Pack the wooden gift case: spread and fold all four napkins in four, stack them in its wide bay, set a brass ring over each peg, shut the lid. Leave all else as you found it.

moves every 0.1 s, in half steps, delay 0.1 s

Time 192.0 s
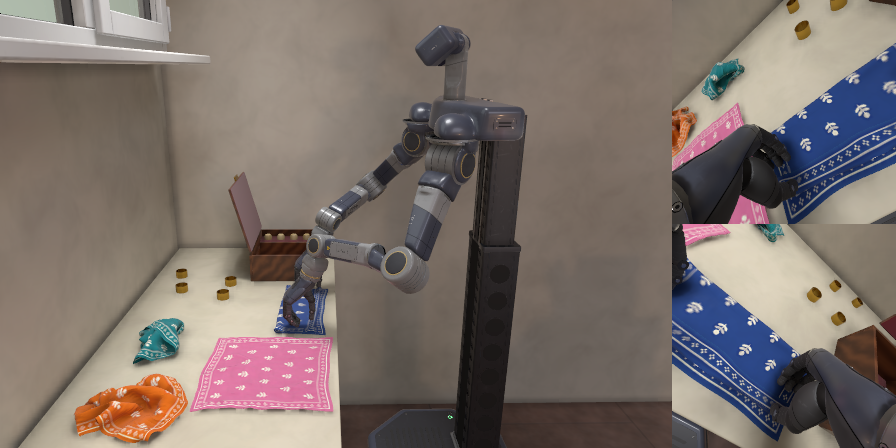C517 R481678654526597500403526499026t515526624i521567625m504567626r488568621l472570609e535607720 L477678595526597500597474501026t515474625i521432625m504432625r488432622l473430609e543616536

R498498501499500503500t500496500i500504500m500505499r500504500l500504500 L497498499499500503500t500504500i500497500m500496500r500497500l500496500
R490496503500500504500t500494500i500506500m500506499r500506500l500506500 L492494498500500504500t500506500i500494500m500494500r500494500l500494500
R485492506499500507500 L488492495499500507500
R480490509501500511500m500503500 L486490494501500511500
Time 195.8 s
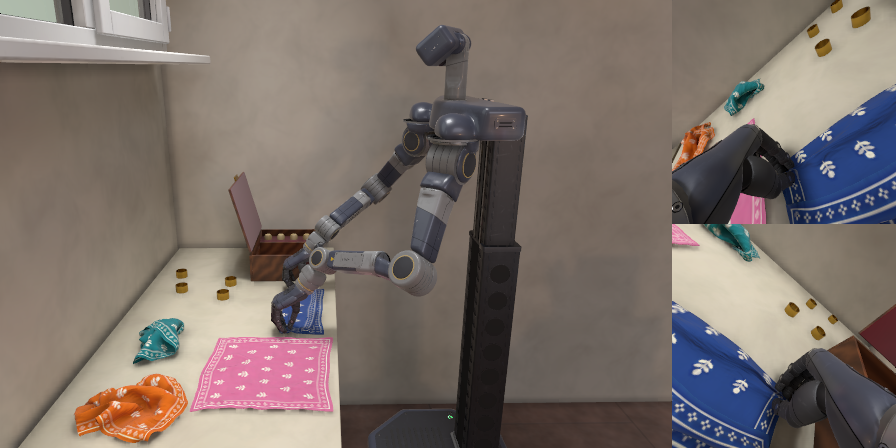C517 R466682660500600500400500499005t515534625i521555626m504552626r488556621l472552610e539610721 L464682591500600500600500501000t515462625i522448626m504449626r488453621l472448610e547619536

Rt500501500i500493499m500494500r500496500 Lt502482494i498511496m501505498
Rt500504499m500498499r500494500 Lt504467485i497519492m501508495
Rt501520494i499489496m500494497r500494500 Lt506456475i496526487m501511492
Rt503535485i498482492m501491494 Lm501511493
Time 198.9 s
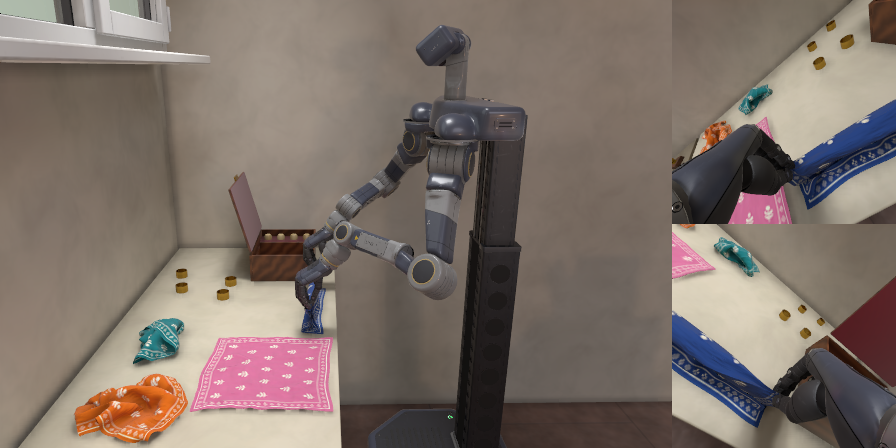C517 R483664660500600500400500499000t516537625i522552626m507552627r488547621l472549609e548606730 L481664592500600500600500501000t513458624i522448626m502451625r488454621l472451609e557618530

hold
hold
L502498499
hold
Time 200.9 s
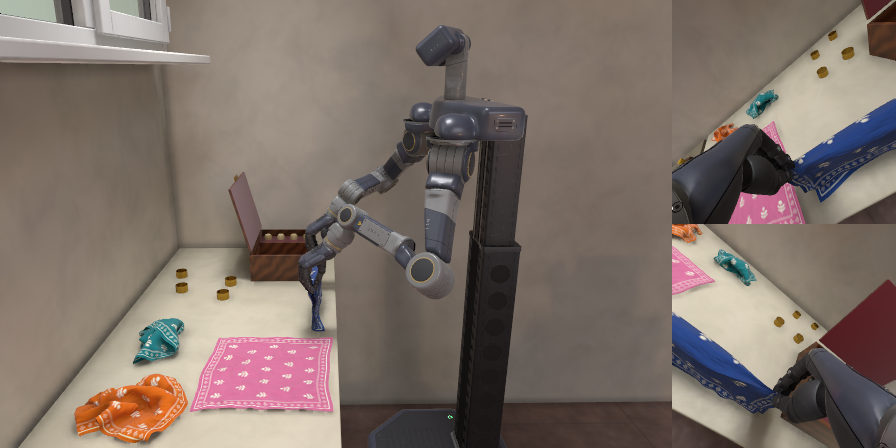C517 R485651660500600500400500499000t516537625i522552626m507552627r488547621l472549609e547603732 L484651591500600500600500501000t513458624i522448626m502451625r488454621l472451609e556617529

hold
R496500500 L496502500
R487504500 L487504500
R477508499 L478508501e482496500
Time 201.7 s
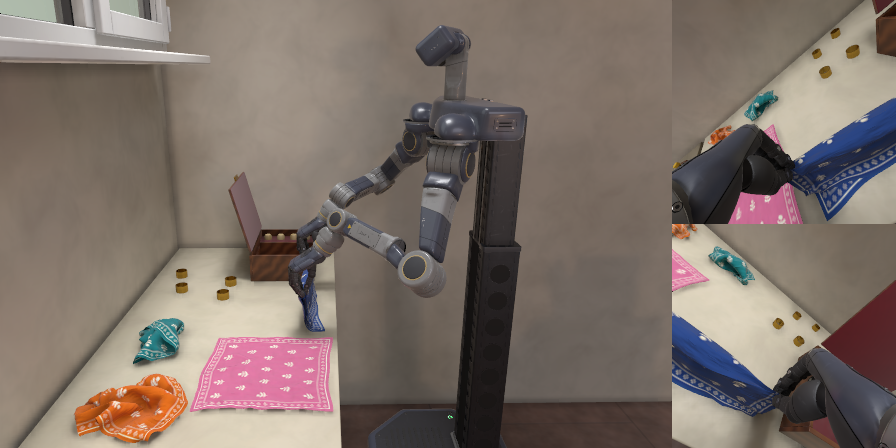C517 R474656660501600500400501499000t516537625i522552626m507552627r488547621l472549609e542603729 L474656591500600500600500501000t513458624i522448626m502451625r488454621l472451609e550616530

R462522500e477498487 L462522497
R462524500499500503500e479502486 L463526499501500502500
R463528499 L466528500
R466530500501500502500 L468530499499500503500
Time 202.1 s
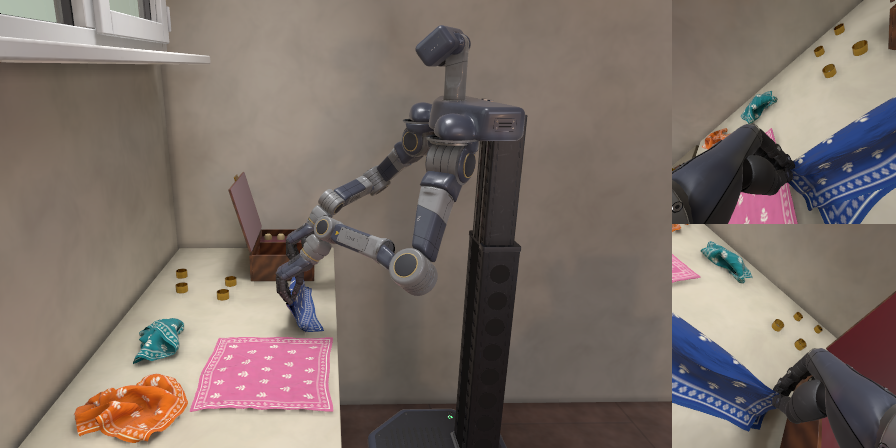C517 R466662660500600500400500499000t516537625i522552626m507552627r488547621l472549609e538603726 L465662591500600500600500501000t513458624i522448626m502451625r488454621l472451609e546616532

R466530500502500504500 L468530499500500504500
R466532500 L468532499e482496509
R468532499499500503500 L470532498e479494511
R468532499499500503500 L470532498499500503500e480496513
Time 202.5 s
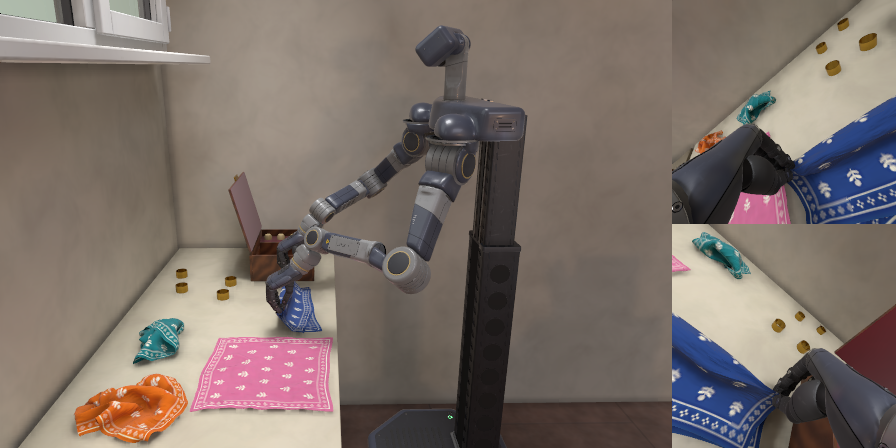C517 R458669660498600500400498499000t516537625i522552626m507552627r488547621l472549609e534605722 L458669591499600500600501501000t513458624i522448626m502451625r488454621l472451609e542615535

R469532501 L470532500e481498515
R470534500499500503500 L472534499500500504500e481498515
R473536501500500504500 L474536498
R479534500 L479534500
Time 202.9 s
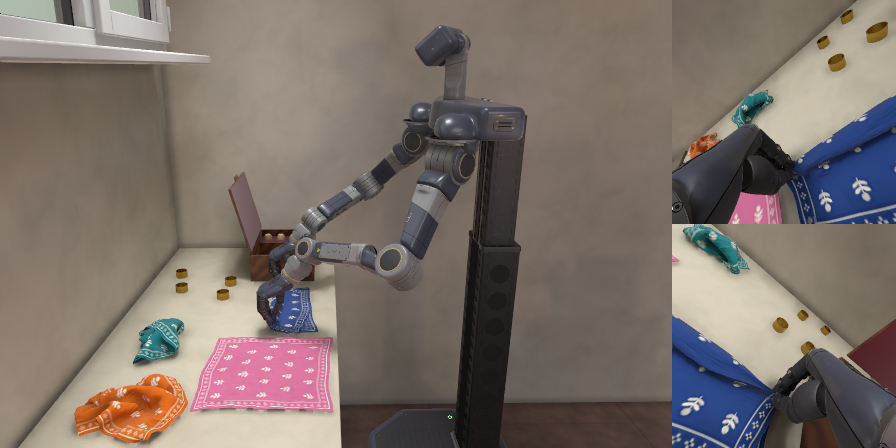C517 R452676660497600500400497499000t516537625i522552626m507552627r488547621l472549609e531606718 L452676591497600500600503501000t513458624i522448626m502451625r488454621l472451609e538615538

R486530499 L487530500
R491524500 L493524499
R496518502 L497516499
L499508498
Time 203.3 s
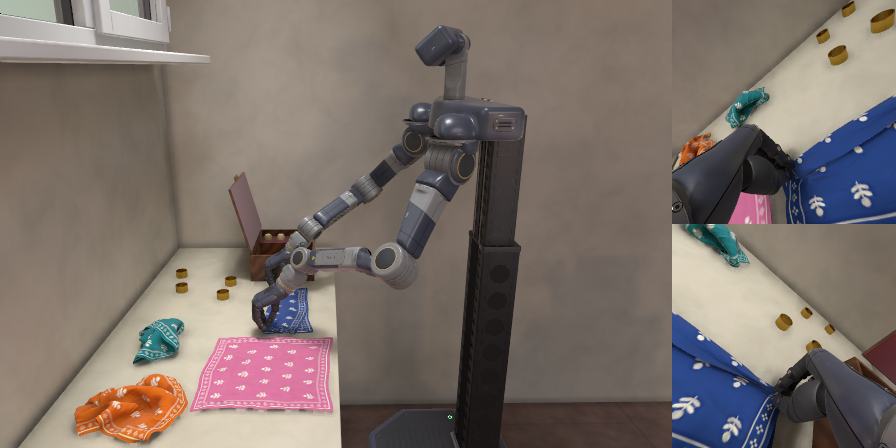C517 R449682660496600500400496498000t516537625i522552626m507552627r488547621l472549609e530608715 L449682591496600500600504501000t513458624i522449626m502451625r488454621l472451609e537615540

hold
hold
R498504501t504539478i497476488 L499502498t508461478r500499501
R496504500t502528487i498487494m498493495r499506501l499506501 L496502497t506473487i497514494m502503497r499493501l499494502
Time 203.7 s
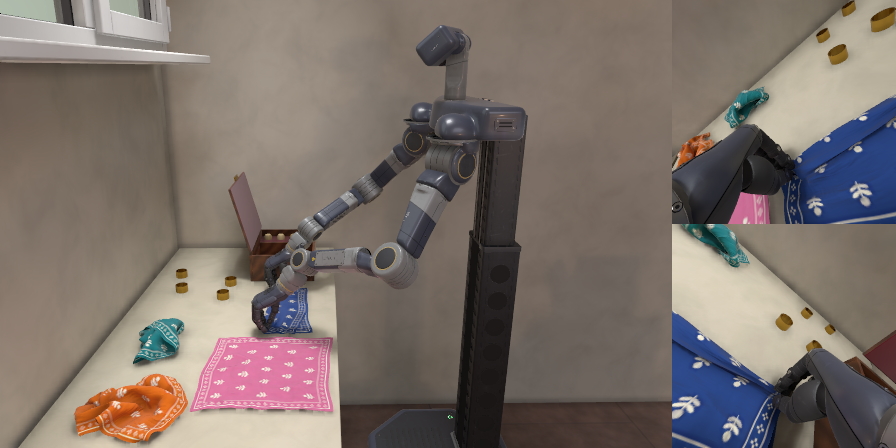C517 R449682660496600500400496498000t516537625i522552626m507552627r488547621l472549609e530608714 L449682591496600500600504501000t513458624i522449626m502451625r488453621l472451609e536615541

R494504501t500503497i499507500m498510499r499514501l498516501 L495502498t503500497i499493500m501487500r499486501l498485502
R495504503t499485500i500519500m498523501r499524501l499524501 L493502499t502520501i499481500m500481501r499476501l500479501
R495502503t499480501i500520500m499520500r500518500l500518500 L493500499t503525501i500480500m501477501r500483500l501482500
R496500500t499477501i500521498m499518499r501510499l501509499 L495500498t502523501i500479498m501481500r501490499l501491499
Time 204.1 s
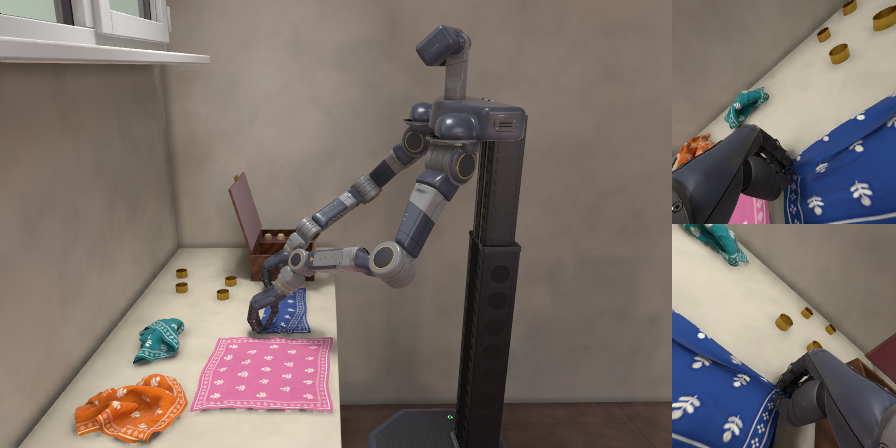C517 R447682660496600500400496499022t515530624i521567626m504568626r487568623l471570611e529608714 L447682591496600500600504501021t515470624i521434626m503434626r487432623l471431610e535615541

R497500499t499483500i500509499m499511498r501506499l502505498 L497500499t501515500i500489498r501494499l501493499
R499502498t500486499i500502499m500502499 L498500501t500510499i500498499m500498499
R497502499t500491500i500498501m500498501r500503500e490492498 L498500501t500507500i500502501m500502500
R497502499m500496501 L498500501t500504500
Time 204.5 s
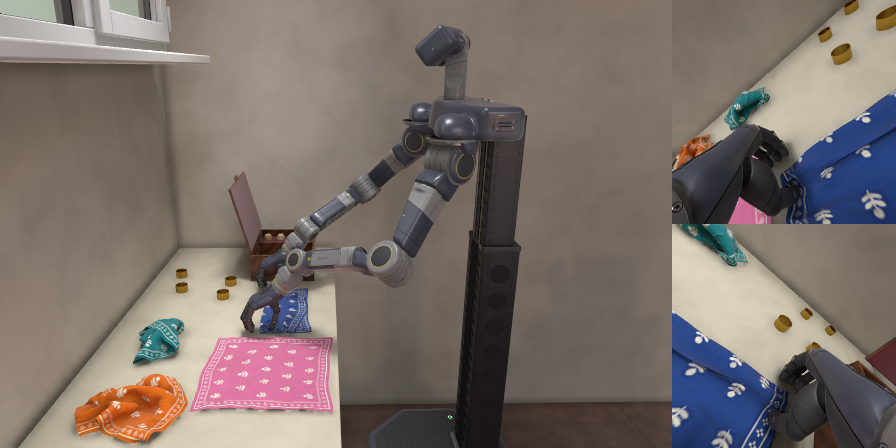C517 R445682660496600500400496499046t515514623i521574625m504576625r488574622l473575609e528607713 L446682591496600500600504501043t515484623i521425625m504425625r487426622l472425609e534614541

R497500499t500497500 L496500502t500502501
R497500499t500500501i500499500 L496500500t500500501
R497502499t500502501 L496500500t500498501
R497502499t500504501 L496500500t500496501
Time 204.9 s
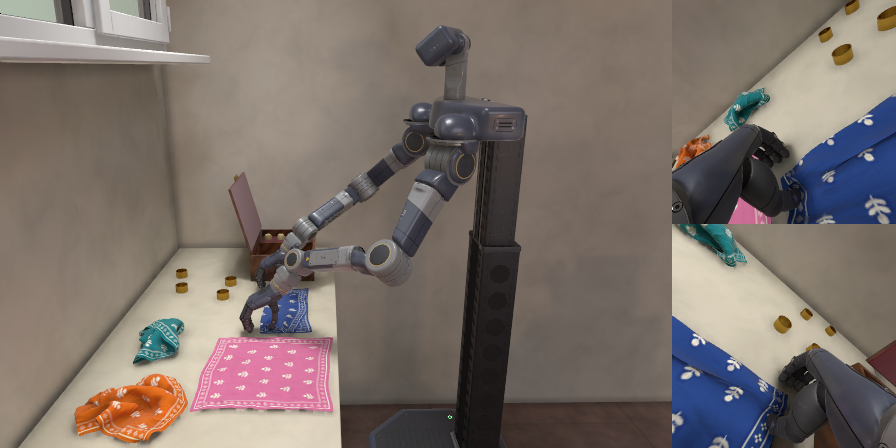C517 R445682660496600500400496499047t514512624i521574626m504574625r488574622l473575609e526606713 L445682591497600500600503501045t515486624i521426626m504426625r487426622l472425609e533614542

R498502501t501506501 Lt500495500
Rt501508501 L497502499t500494500
Rt501508500 Lt501494500
Rt501509500 Lt501494500
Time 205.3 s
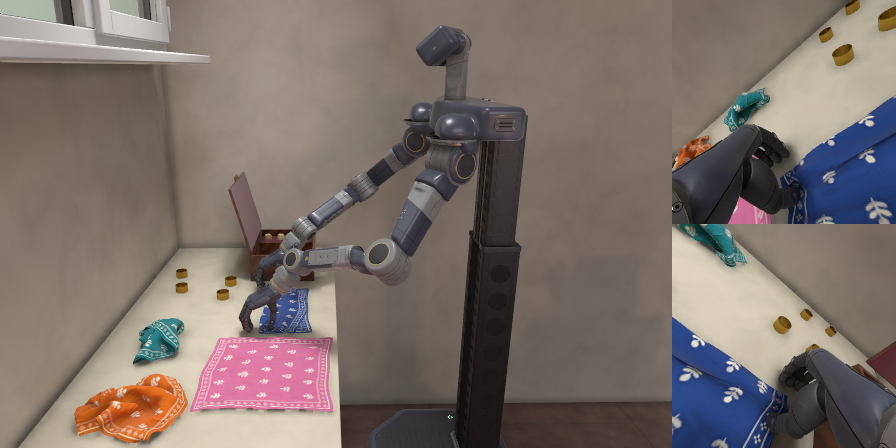C517 R444682660497600500400497498043t515516625i521573626m504574625r488574622l473575609e526606713 L445682591497600500600503501041t515483625i521426626m504426625r487426622l472425609e532613542

Rt501508499
Rt501507499 Lt501495499
Rt501506499
hold
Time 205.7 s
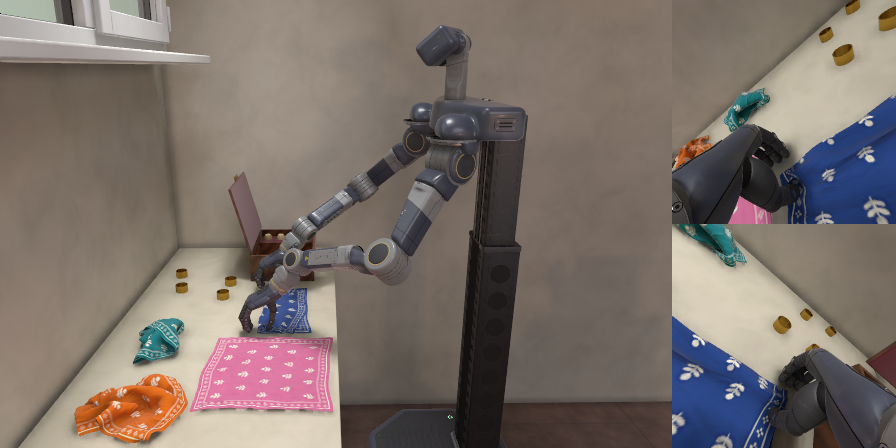C517 R444682660497600500400497498037t515522624i521573626m504574625r488574622l473575609e526606713 L445682591497600500600503501037t515478624i521426626m504426625r487426622l472425609e532613542

R502502499t500503500
hold
R502496499t500501500 L502494499t500499500
R503488501t500501500 L502486499
R504474503t500499500 L504474498t500501500
R506462503t500497500 L507462496t500502500e499490485
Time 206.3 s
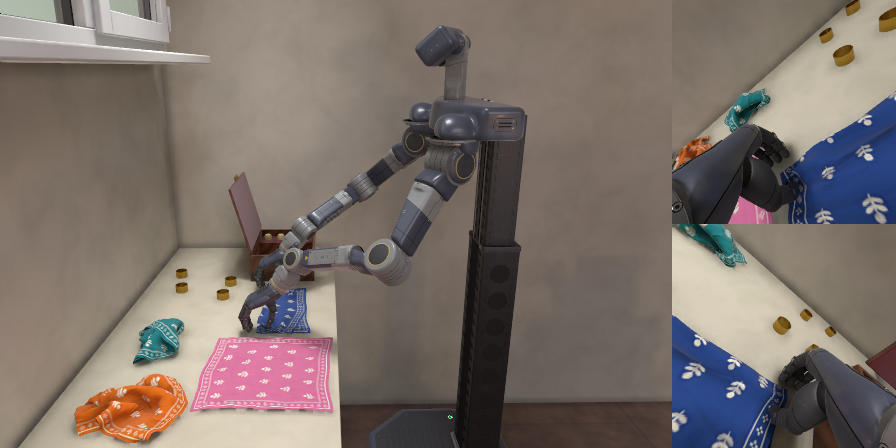C517 R444681660497600500400497499035t515523624i521573626m504574625r488574622l473575609e527605714 L444680591497600500600503501036t515477624i521426626m504426625r487426622l472425609e533613541

R509452504 L509452495500500500500e497486481
R510448506499500498500 L511448494t500502500e497486481
R510452506500500496500 L511452494501500497500
R508458507500500496500 L510458493500500496500
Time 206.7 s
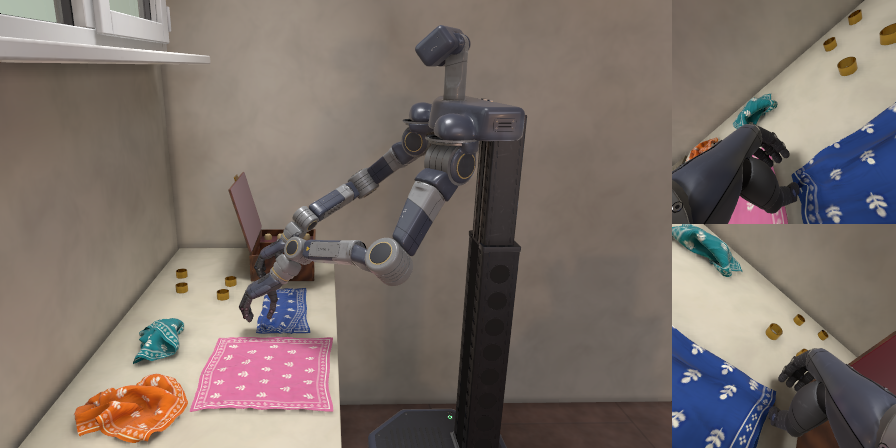C517 R446670661497600500400497499038t515521624i521573626m504574625r488574622l473575609e527602718 L446670590497600500600503501038t515479624i521426626m504426625r487426622l472425609e533611537

R507466505500500496500 L509466495500500496500
R507476505e493482508 L509476495
R505486502e494488506 L507488496501500497500
hold
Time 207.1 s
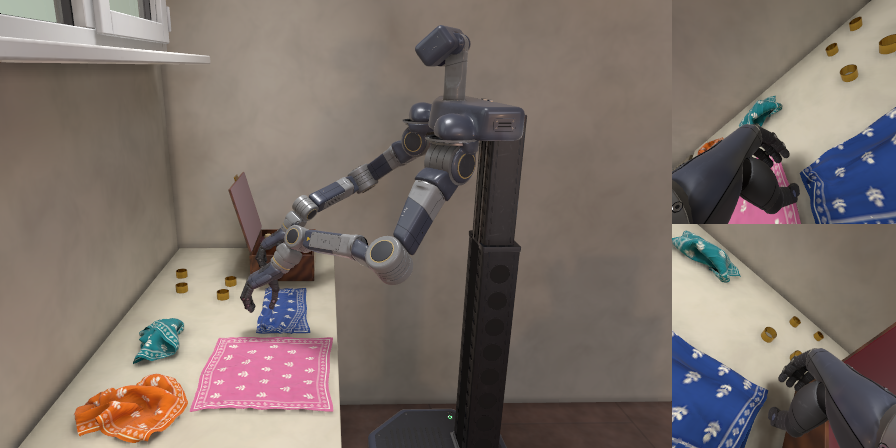C517 R447664662500600500400500499038t515521624i521573626m504574625r488574622l473575609e526599721 L448664589499600500600501501038t515480624i521426626m504426625r487426622l472425609e533609535

L503498501
L501498502
hold
L506500499
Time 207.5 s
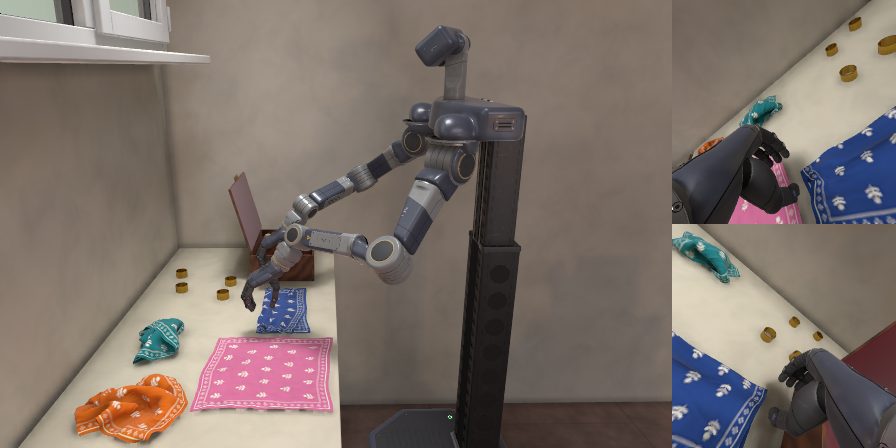C517 R447664662500600500400500499038t515521624i521573626m504574625r488574622l473575609e526599721 L448664589500600500600500501038t515480624i521426626m504426625r487426622l472425609e533609535

L515500499
L524502498499500498500
L533506498500500496500
L539510497500500496500
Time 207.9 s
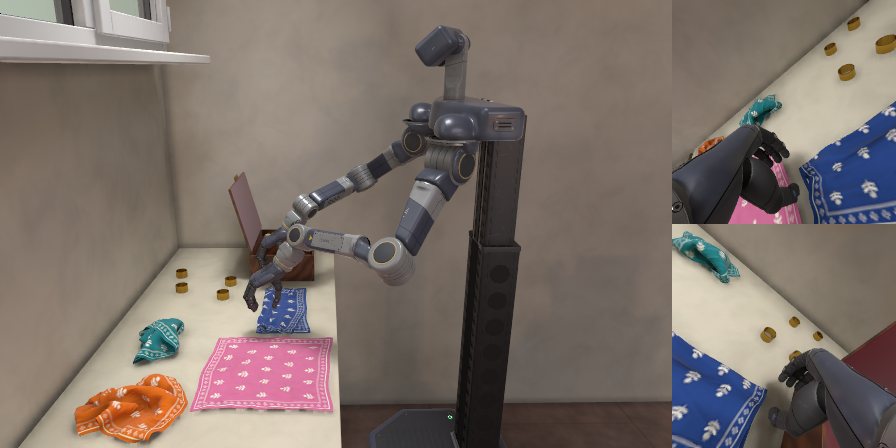C517 R447664662500600500400500499038t515521624i521573626m504574625r488574622l473575609e526599721 L451664588501600500600499501038t515480624i521426626m504426625r487426622l472425609e536611534

L542512498499500494500e521508493
L545516499501500493500e520506494
L542520498501500493500
L542524498501500493500
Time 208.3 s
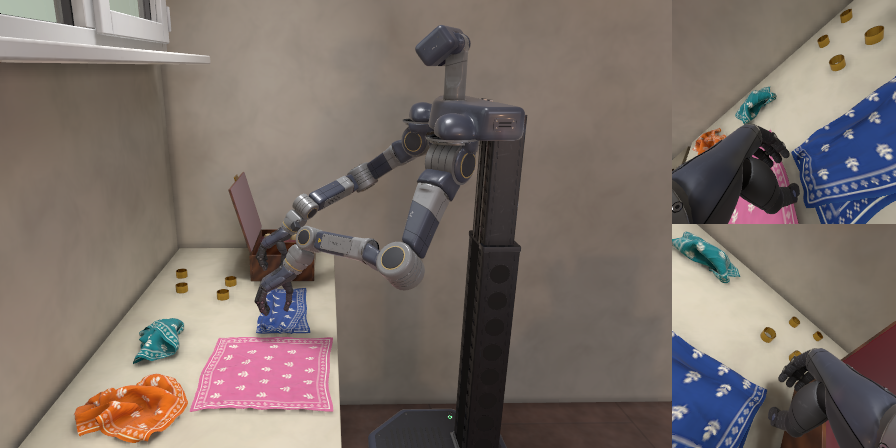C517 R447664662500600500400500499038t515521624i521573626m504574625r488574622l473575609e526599721 L460668588505600501600495501038t515480624i521426626m504426625r487426622l472425609e542613533

L540524499499500494500
L538526500498500492500
L534530500500500491500
L527532499501500493500
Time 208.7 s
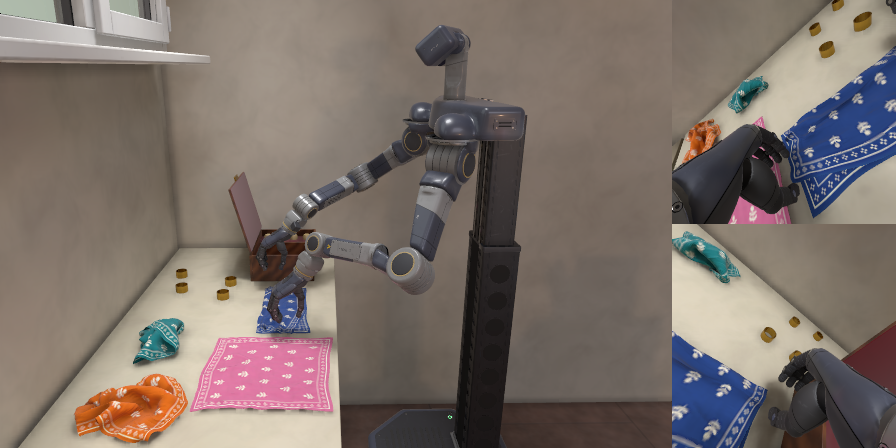C517 R447664662500600500400500499038t515521624i521573626m504574625r488574622l473575609e526599721 L469673588511599500599489501038t515480624i521426626m504426625r487426622l472425609e547616533

L518532500
L511526499e501502502
L504518500
L502510499500500500500
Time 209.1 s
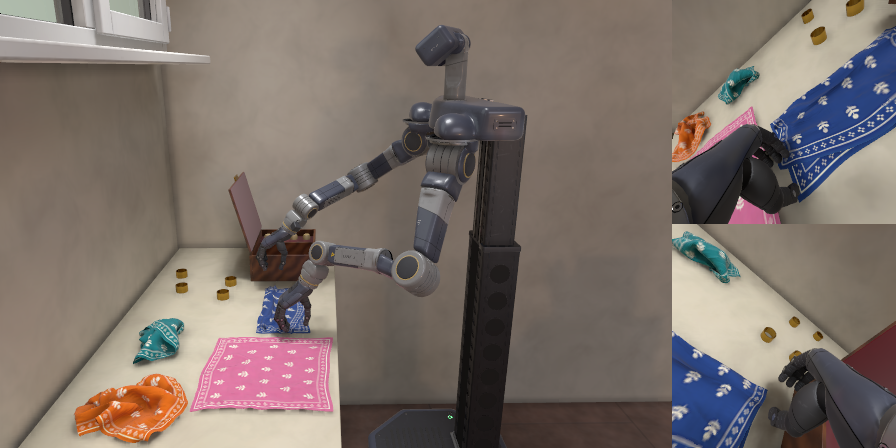C517 R447664662500600500400500499038t515521624i521573626m504574625r488574622l473575609e526599721 L472680588513599500599487501038t515480624i521426626m504426625r487426622l472425609e548617533

hold
hold
hold
L504498500
L507498501
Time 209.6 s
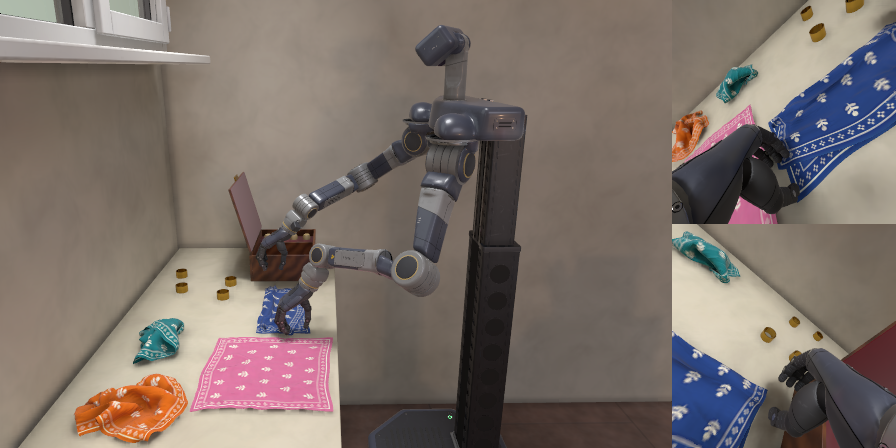C517 R447664662500600500400500499038t515521624i521573626m504574625r488574622l473575609e526599721 L472681588514599500599486501038t515480624i521426626m504426625r487426622l472425609e549618534

L510498502
L513498502
L518500504
L520500503
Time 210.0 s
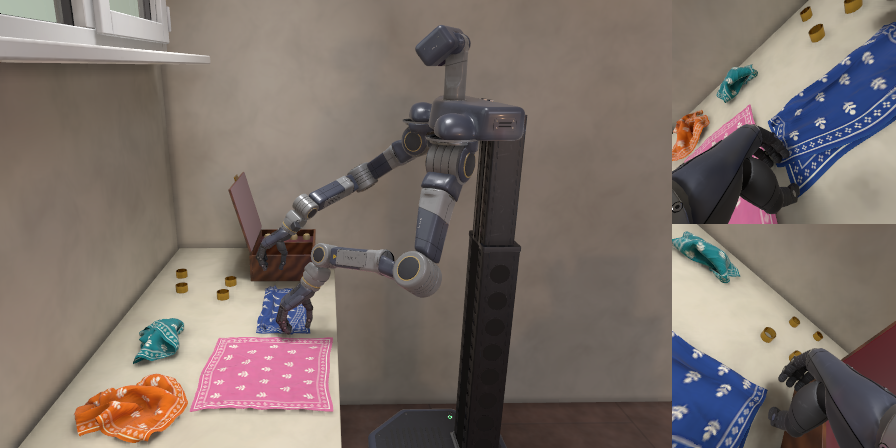C517 R447664662500600500400500499038t515521624i521573626m504574625r488574622l473575609e526599721 L474681588514599500599486501038t515480624i521426626m504426625r487426622l472425609e551618534

L517498502
L518498504
L518500504
L520500503
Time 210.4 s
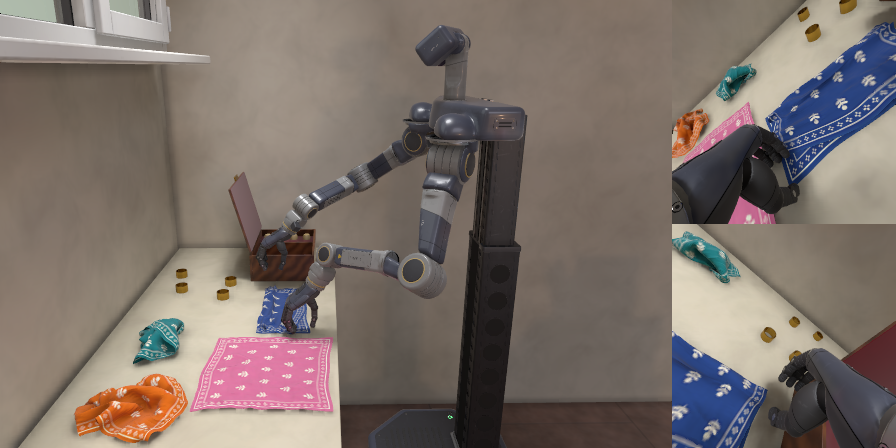C517 R447664662500600500400500499038t515521624i521573626m504574625r488574622l473575609e526599721 L478681589513599500599487501038t515480624i521426626m504426625r487426622l472425609e553619533

L519500501
L517498502
L517498502
L515498503
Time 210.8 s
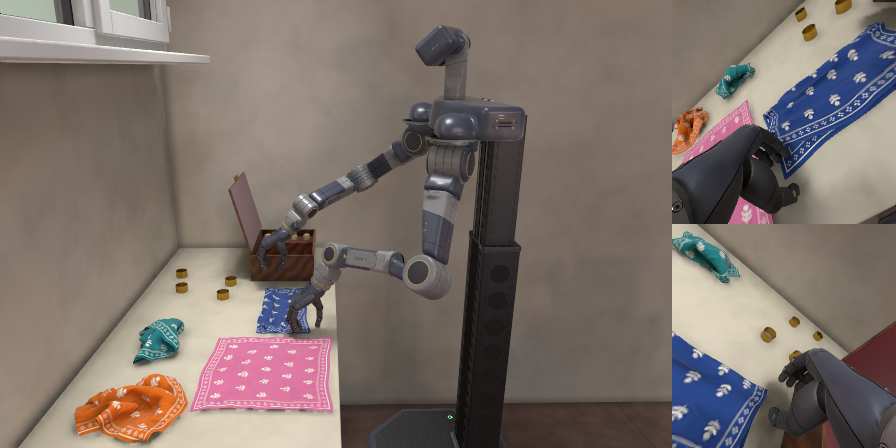C517 R447664662500600500400500499038t515521624i521573626m504574625r488574622l473575609e526599721 L481681590514599500599486501038t515480624i521426626m504426625r487426622l472425609e556620533

L513500502
L509500500
hold
hold
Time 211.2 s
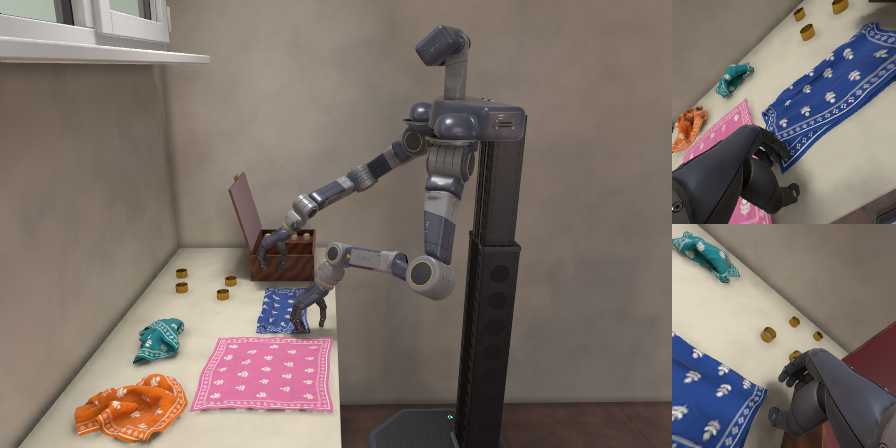C517 R447664662500600500400500499038t515521624i521573626m504574625r488574622l473575609e526599721 L483681590514599500599486501038t515480624i521426626m504426625r487426622l472425609e557620533

hold
R502498499500494500500t500494500i500506500m500506500r500506500l500507500 L501486502501504502500t500506500i500494500m500494500r500494500l500494500
R502496495500490500500 L499472503500508504500
R501494493500484500500l500505500 L497460504499512507500
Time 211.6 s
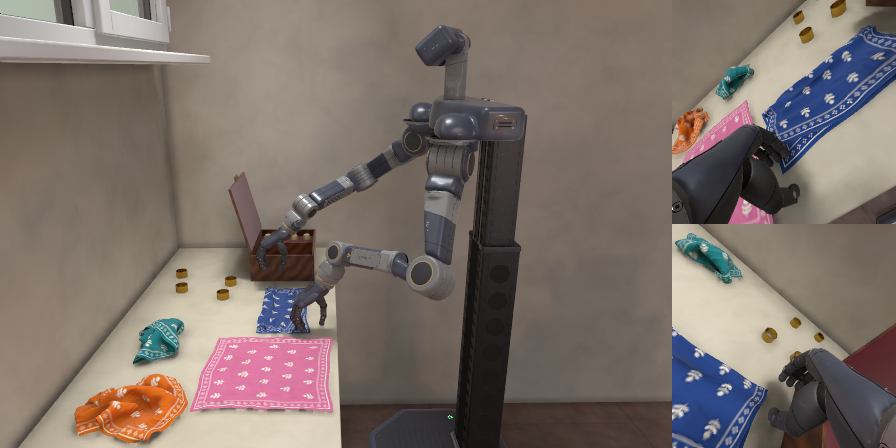C517 R447664662500600500400500495046t515517624i521578626m504578626r488578622l473581609e526598721 L483678591512599500599488498047t515484624i521422626m504422625r487422622l472420610e557620532

R502494487500478500500 L497456506500518509500e489480474
R501494486500474500500 L496462509502526508500
R500496484500470500500 L493472513501530506500
R501496481500468500500 L492478515501530506500
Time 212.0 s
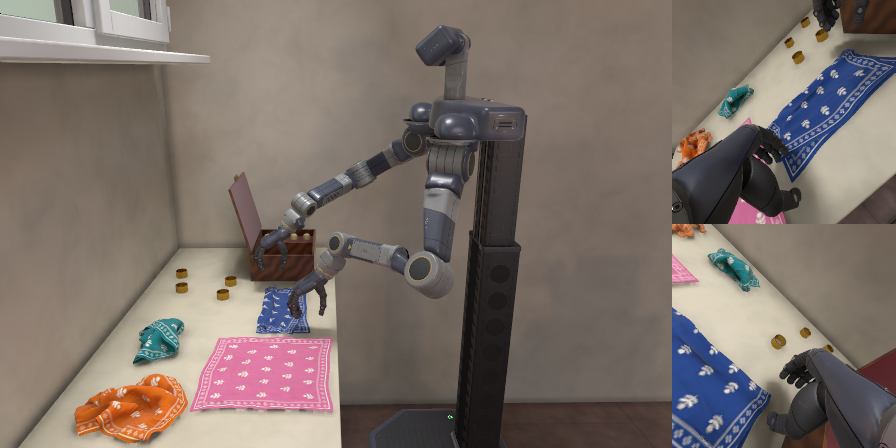C517 R447663659500600500403500476050t515515624i521579626m504580625r488579622l473582609e525595722 L481670593506600499598494481050t515486624i521421626m504420625r487421622l472419609e554615527

R500496479500468500500 L491480516501530506500
R502496478500470500500e478472498 L492484518502532504500
R502496478500470500500 L492486520501532502500
R502496478500468500500 L493486522502532504500
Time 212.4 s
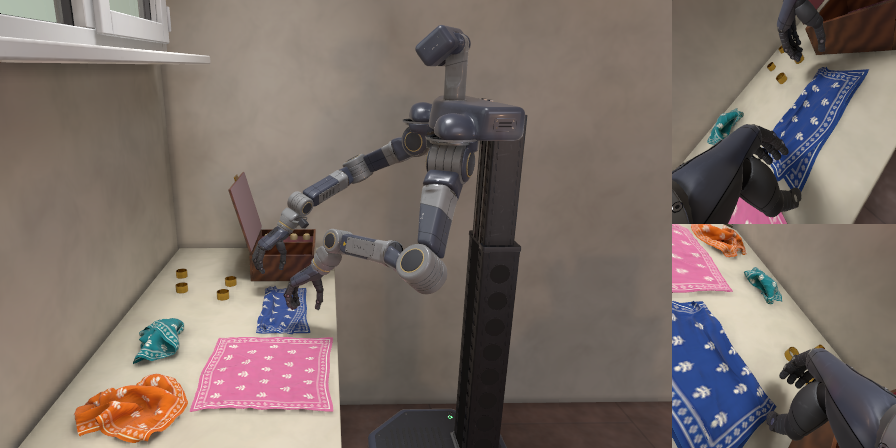C517 R447662654500600500411500454050t515515624i521579626m504580625r488579622l473582609e521589722 L479667597503600498591497458050t515486624i521421626m504420625r487421622l472419609e548609523

R501498477498468501500 L494488523502532504500
R501498477498470501500 L496492522501532502500
R501498477500470500500 L494492523503530501500
R502498474500468500500 L494494523503530501500e455460497
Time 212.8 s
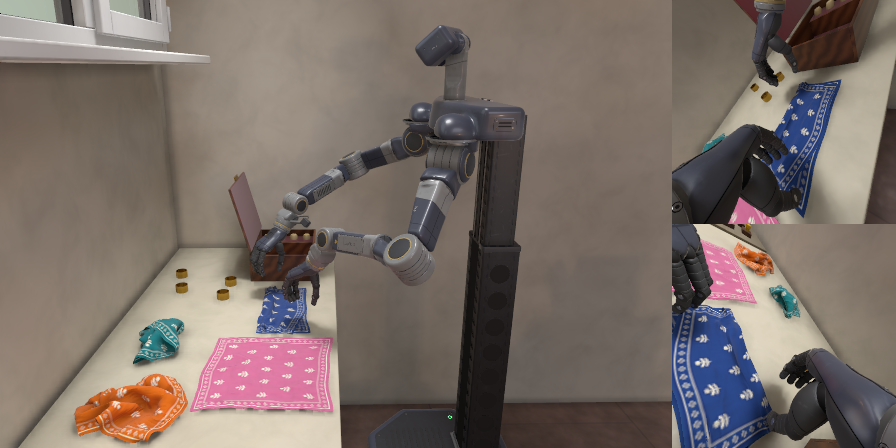C517 R446662649500600500425500434050t515515624i521579626m504580625r488579622l473582609e518587720 L477665602501600499578498438050t515486624i521421626m504420625r487421622l472419609e540602521

R505498475500468500500 L494496523501532502500
R504500473500468500500 L495496525501532502500
R504502473500468500500 L495496525503532501500
R504502473499468503500 L495498525503532501500
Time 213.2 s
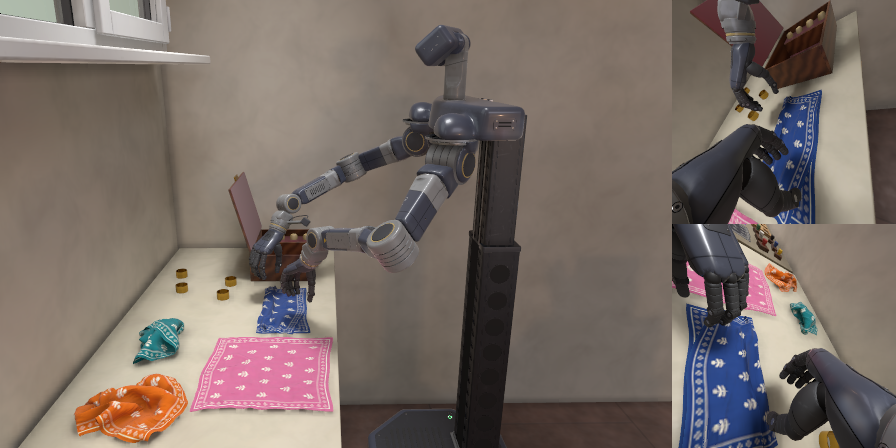C517 R447662643500600500443500418050t515515624i521579626m504580625r488579622l473582609e515589715 L475664607500600500561500421050t515486624i521421626m504420625r487421622l472419609e531594522

R503504471499468503500e486510469 L494500526501532502500
R503504471500468500500 L495500528501532502500
R502504470500470500500 L495500530503532501500
R504506469498470501500 L497502529503532501500
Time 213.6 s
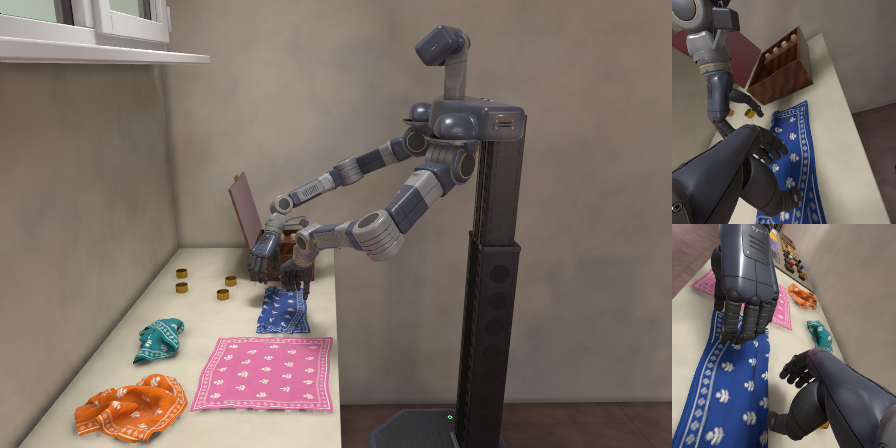C517 R447664637500600499463499407050t515515624i521579626m504580625r488579622l473582609e512591708 L473664613499600501540501408050t515486624i521421626m504420625r487421622l472419609e524591526

R503508467498468501500 L498504530503532501500
R503508467498468501500 L496506531501532502500
R503508467498470501500 L496506531501530502500e476510540
R504508469498472501500 L498506530502528499500e478508539
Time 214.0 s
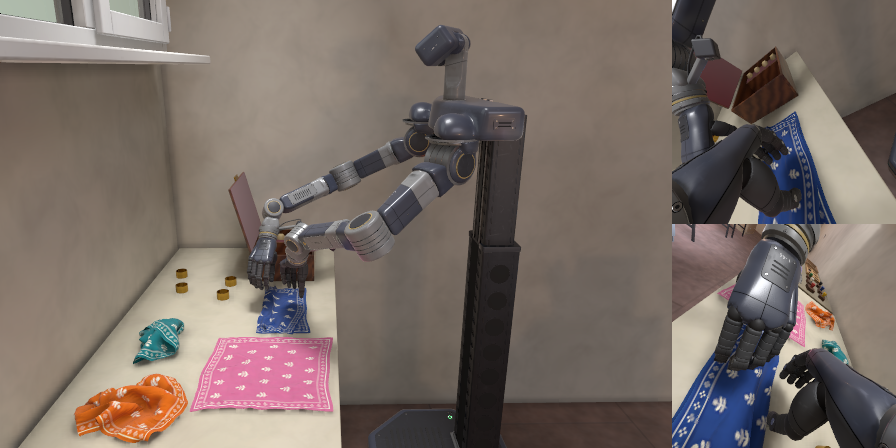C517 R447666628500600498489498401050t515515624i521579626m504580625r488579622l473582609e509593698 L472666621499600502515502401050t515486624i521421626m504420625r487421622l472419609e519594534

R504506473500476500500 L498506526502526499500e481508537
R503504480500482500500 L500506521501518502500
R503502485498488501500 L500504513501512502500
L504500507500506500500
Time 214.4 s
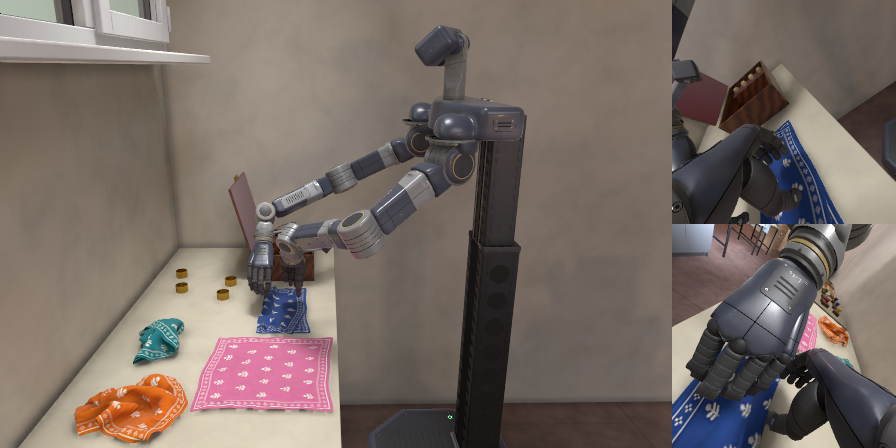C517 R447667624500600497501497400050t515515624i521579626m504580625r488579622l473582609e506593689 L471667625500600503502503400050t515486624i521421626m504420625r487421622l472419609e516595540

R504498498501498502500
hold
R503498501
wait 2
R504498503
R502498504
